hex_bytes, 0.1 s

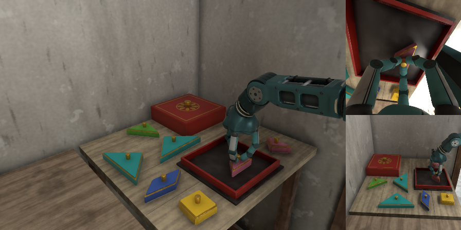R 179 434 628, -1 100 -1, 42 0 -91, 12, tips 0 -14 152, 13 8 152, -13 7 153. Base. Camera 489, -1 42 91, 100 3 0

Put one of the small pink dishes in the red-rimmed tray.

7FF8007C8800800800E568007E680381380E8047E880D805800800800
